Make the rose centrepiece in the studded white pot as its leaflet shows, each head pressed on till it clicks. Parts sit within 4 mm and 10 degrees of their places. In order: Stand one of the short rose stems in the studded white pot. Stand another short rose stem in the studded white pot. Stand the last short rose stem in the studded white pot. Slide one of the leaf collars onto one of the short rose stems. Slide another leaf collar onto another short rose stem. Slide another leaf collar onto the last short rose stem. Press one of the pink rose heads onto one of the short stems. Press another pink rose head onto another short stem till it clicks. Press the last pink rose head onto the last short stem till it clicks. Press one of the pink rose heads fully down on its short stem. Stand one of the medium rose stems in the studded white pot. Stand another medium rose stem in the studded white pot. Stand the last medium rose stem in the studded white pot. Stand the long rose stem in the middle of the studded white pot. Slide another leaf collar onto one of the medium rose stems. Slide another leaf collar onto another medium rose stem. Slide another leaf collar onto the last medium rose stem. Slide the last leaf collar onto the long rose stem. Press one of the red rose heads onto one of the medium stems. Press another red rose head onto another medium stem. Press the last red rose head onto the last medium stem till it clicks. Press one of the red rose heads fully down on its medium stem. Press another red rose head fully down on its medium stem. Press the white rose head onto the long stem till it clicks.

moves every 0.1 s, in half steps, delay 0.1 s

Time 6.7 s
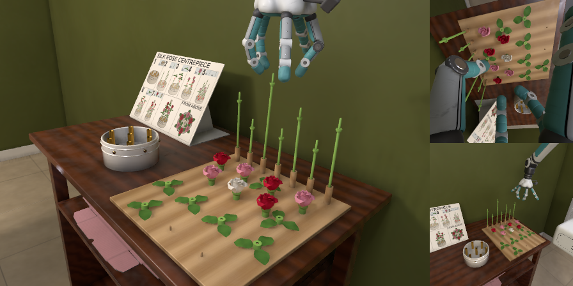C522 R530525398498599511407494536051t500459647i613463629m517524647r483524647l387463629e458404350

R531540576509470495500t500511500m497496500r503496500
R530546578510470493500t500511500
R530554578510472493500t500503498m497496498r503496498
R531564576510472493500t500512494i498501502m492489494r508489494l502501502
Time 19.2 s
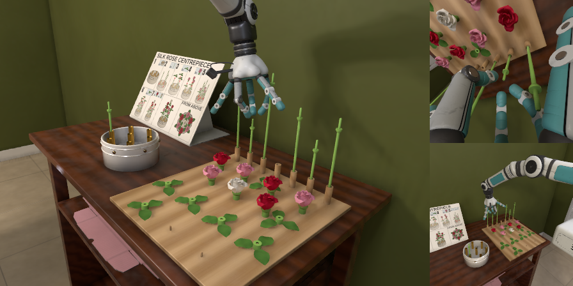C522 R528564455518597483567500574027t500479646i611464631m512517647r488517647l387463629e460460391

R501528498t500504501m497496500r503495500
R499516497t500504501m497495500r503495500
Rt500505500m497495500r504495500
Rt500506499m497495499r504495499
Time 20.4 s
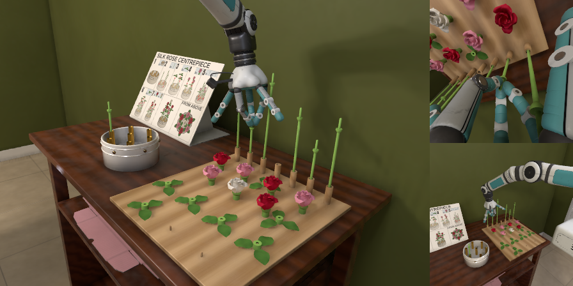C522 R528570455518597483567500574000t500491647i610464632m505507648r496505648l390464632e461466391

R500476496m498495497l506502505
R499456497i496501503l506502505
R499442497r502495497l506502504
R495434497i497501502m497494496l505501503
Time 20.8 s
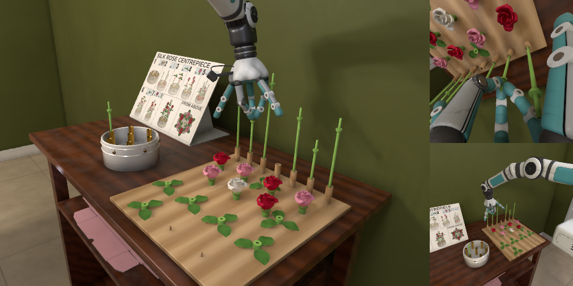C522 R528562455518597484567500574001t500491646i603466637m506507647r496506648l398467638e460459391

R479424501502506501500
R456420508504516502500i498501502l503501502
R423430517504528502500i497501502l503501502
R392444527505540503500i498501501
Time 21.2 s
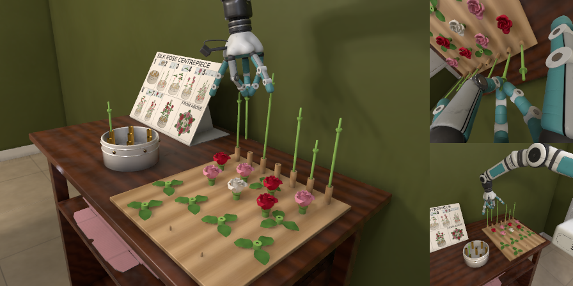C522 R521547457516597484573499568001t500491646i602467639m506507647r495505647l402468640e457447390

R377462531505546503500i501500499
R375474532505548503500i499500500r503495497l502501501
R372484533505548504500t500505497i496501502m497493496l503501502
R372490533505548504500t500506497i494502503r503495496l505502502
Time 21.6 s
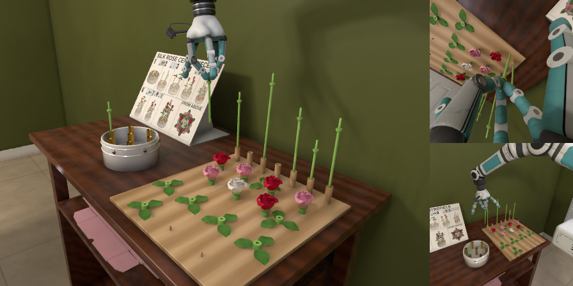C522 R494540465510598484592497538001t500491646i599468640m506507647r495505647l404469642e446435392

R370498532503548504500i494502504l505502502
R373502531503548504500i494502503l504501502
R383514529503544504500i495502503r503495497
R400524526501538503500
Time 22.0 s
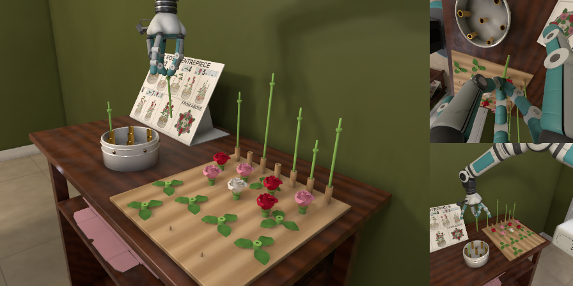C522 R465540472502599484600499503000t500491646i592470644m506507647r496505647l409470644e435432396

R432532517501526503500
R465532508501514503500
R487518500t500504497r502496497
Rt500503498i502499499m497494497r502497498l498500499
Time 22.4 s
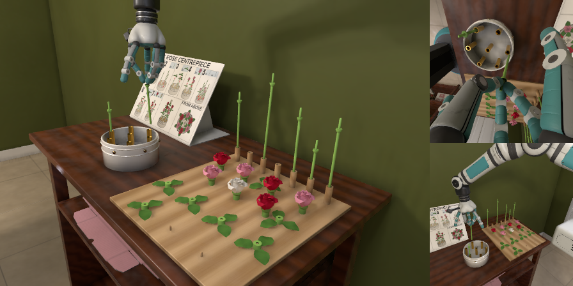C522 R452547476498599484599500485001t500491646i590471645m506507647r495505647l410470645e429436399

R500498496i504498498l496499498
Rt500504498i505498497l495499498
Rl496499498
hold
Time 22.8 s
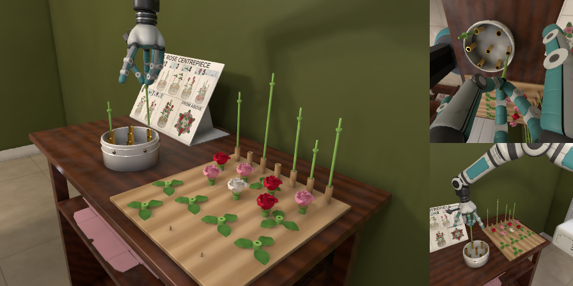C522 R452548476498599484599500486001t500491646i594469643m506507647r495506647l406469643e429436399

R502504496
R501514494i502500499r501497498l499499499
R501524494
R502528496
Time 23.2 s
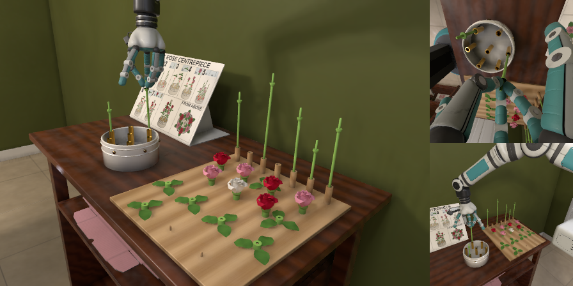C522 R452551476498599484599500486001t500491646i596469642m506507647r495506647l404469642e430438400

R503536499499500502500
R502550501
R502552501499500502500
R501540498
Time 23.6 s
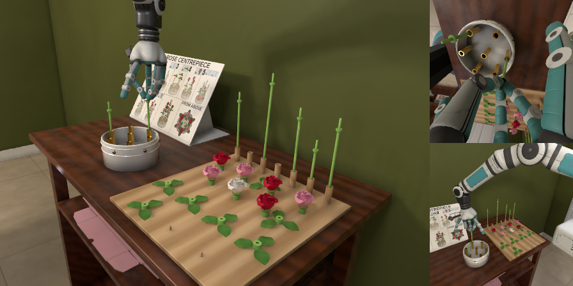C522 R452560476496598483599501486001t500491646i596469641m506507647r495505647l404468641e430444402

R499522497i499500500m497493496r502497499
R499506497t500505498l501501501
Ri499500501
Ri499500501m497493495l502501501
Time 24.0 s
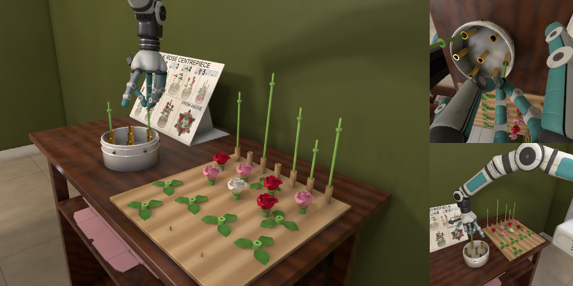C522 R452565476496598483599501486001t500491646i596469642m506506647r495505647l405469642e431449403

Ri498500501
Rt500503499i499500500m498496498r501498499
Rt500500499i501500499m500500501r500500499l499499499
R499496497t500499500r500501500
Rm500501500r499501500
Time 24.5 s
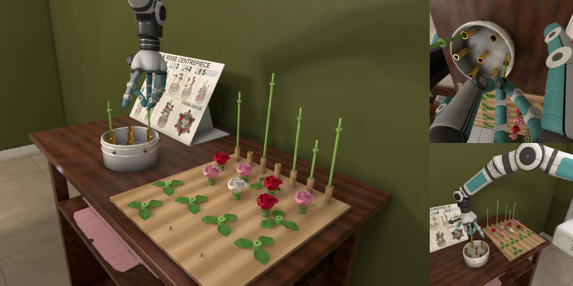C522 R452565476496598483599501486003t500490646i595469642m506507648r495506647l406469642e431449403

Rt500499500m501501499l499500500
Rt500499500r499501500
Rt500495499i501500499m503504499r497504499l499500500
R500494496t500499500i506498496m501501500r499503500l494498496
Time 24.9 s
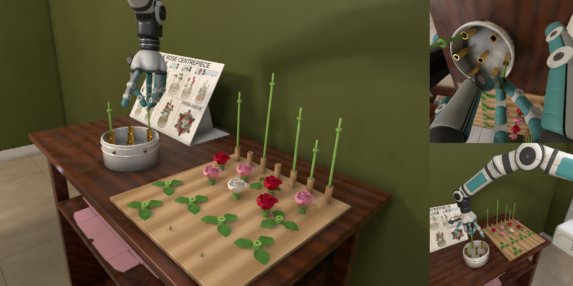C522 R452565476496598483599501486005t500489647i596469642m507508647r494507647l404469642e431449403

R500476496t500496500i512496493m502503500r497505500l489497492
R503456495500498500500t500494500i512496492m503505500r496506500l488496491
R523448484500492500500t500491500i509497493m504508499r495508499l490497493
R547450471502484501500m504507500l494498495
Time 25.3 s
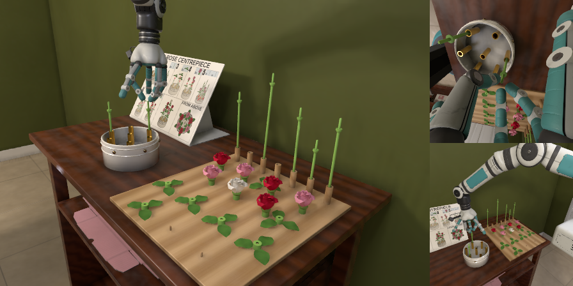C522 R453559476496598483599501487017t500483646i607465634m510512647r490512647l393465634e431445402

R573452457505474504500t500497500i502499498l496499496
R593452447506466505500i502499498
R603454440505462504500
R606456439505462504500i503499497
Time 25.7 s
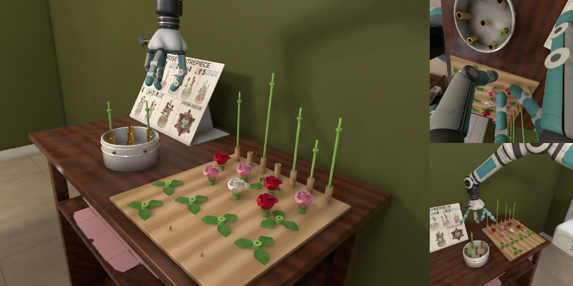C522 R471548466497599486599504509028t500478646i606465635m513518647r487517646l388464630e437434396

R606460439505462504500
R607462437505460503500
R607462437505460503500
R607462437505460503500
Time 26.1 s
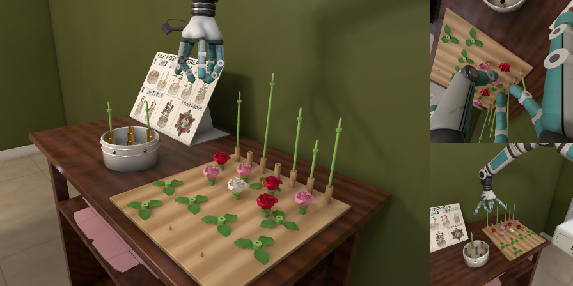C522 R495540453498599490592506539028t500478646i606466636m513518647r487518646l388464629e447427386

R608462438505460503500
R608462440504460500500
R606462439504460500500
R607466437504460500500
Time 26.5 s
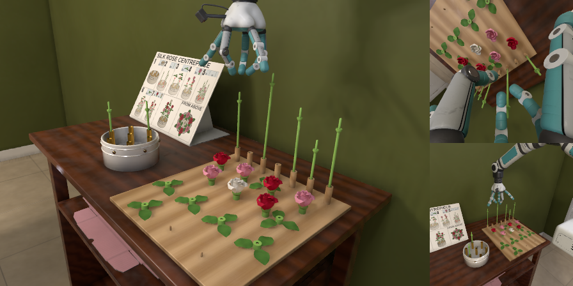C522 R519532440499600493576505565028t500478646i606466636m513518647r487518646l388464629e457424377

R609474436504460500500
R609488436504460500500
R606516439504462500500
R600542443504464500500
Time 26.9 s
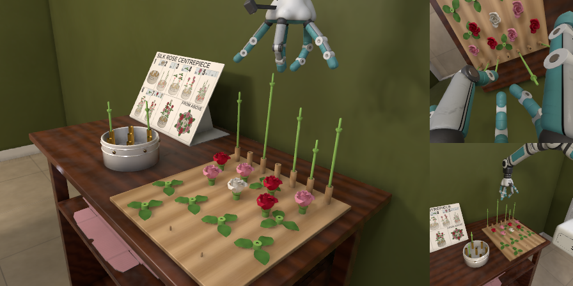C522 R543528427499600497552503585028t500478646i606466636m513518647r487518646l388464629e467428370

R579574453505470498500
R558598465504478497500
R534606479501486498500
R516600490501492498500
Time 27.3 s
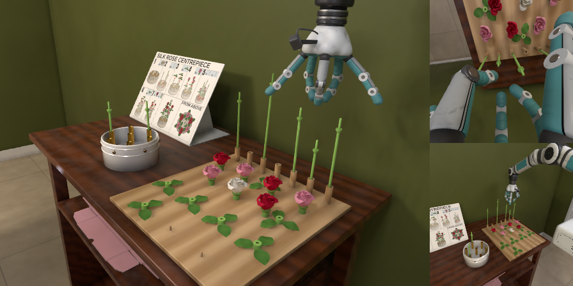C522 R560549417499600499533501595028t500478646i606466636m513518647r487518646l388464629e480450367

R504576497
R499550497
R496522498
R496506498
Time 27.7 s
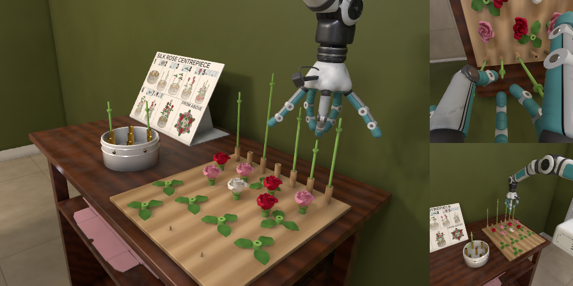C522 R561562417500600500531501595028t500478646i606466636m513518647r487518646l388464629e482458367

hold
hold
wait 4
R498514499t500503500i507498493m498497500r501498500
R499530502t500504500m497496500r502497500
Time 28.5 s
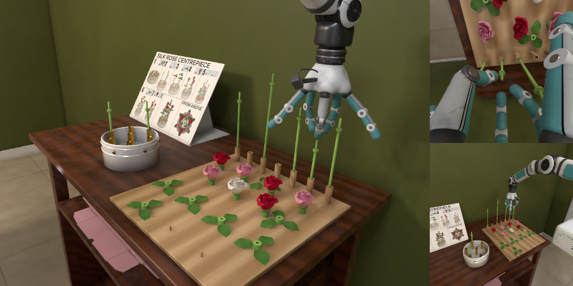C522 R561562417500600500531500595028t500478646i606466636m513518647r487518646l388464629e482458367

R499536502t500504501m497496500
R498530499t500504500m497495499r503497500
R497516496t500505500m497495500r503497500
Rt500505500m497496500r502497500
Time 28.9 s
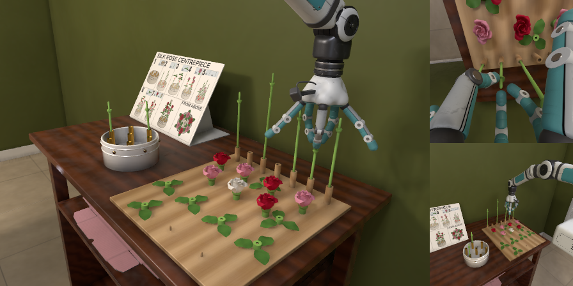C522 R561569418500600500531500595018t500483647i608465634m510513647r490514646l388464629e482465368

R499498497t500505500m497496500r502496500
Rt500505500m496496500r502496500
Rt500505500m497496500r503496500
Rt500505500m496495501r503496500
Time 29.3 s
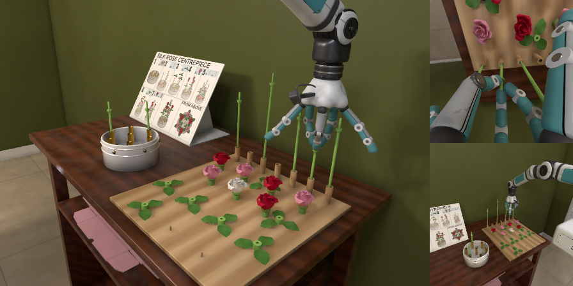C522 R561570418500600500531500595008t500489647i608465633m507509647r492511647l388464629e482465368

Rt500505500m496494502r504496500
Rt500502500r504495500
Rt500504498m496495496r502498498
Rt500507495i502499498m494493493r504495495l501500502
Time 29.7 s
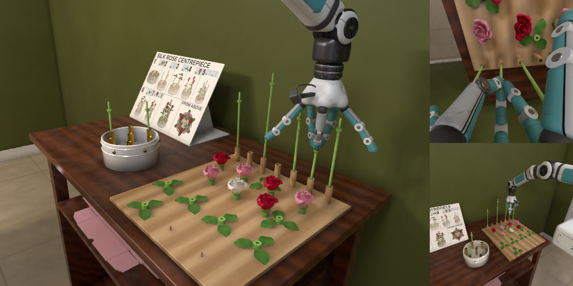C522 R561569418500600500531500595002t500492648i608465633m505506651r494508649l388464629e482465368

R498496499t500509494i498500502l504501504
R498478499t500508495i495501504l506502505
R499456497t500507496i495502504l506502505
R497442496i495502504l506502505
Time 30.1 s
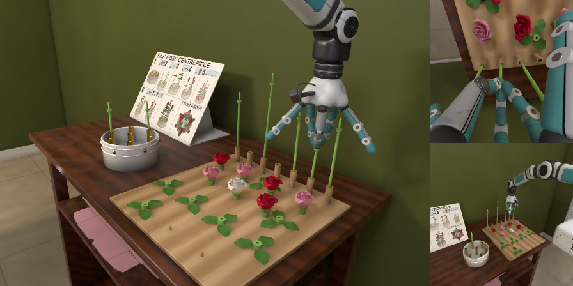C522 R561567418500600500531500595000t500493647i605466636m505506648r493508647l392465633e482461368

R495434497i496502503l506502505
R479426503500496500500l506502504
R456422510500490500500l506502504
R423432519500480500500i498500501l507502504
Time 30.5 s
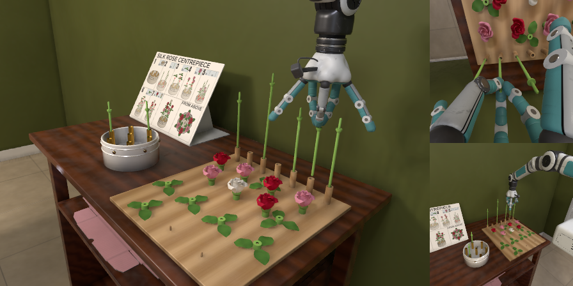C522 R558552418501600500529500596000t500493647i600468640m505506648r493508647l399467639e478445367

R395448526499474502500i497501502l507502504
R380464530499470502500l507502504
R375476532500468500500i497501502l507502504
R372486533499468502500
